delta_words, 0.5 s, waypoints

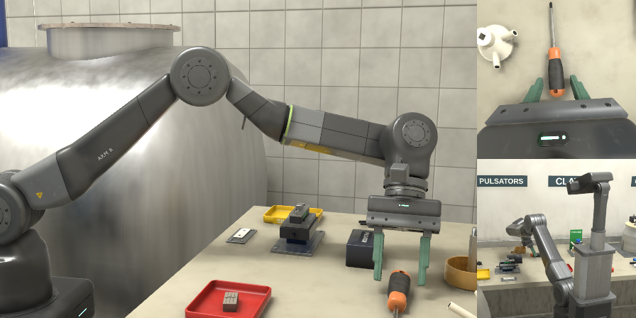R 251 336 829, -13 90 -41, -95 0 32, 55. Camera 367, 0 18 98, 100 0 0

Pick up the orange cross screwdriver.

R down 14 tipaway 0
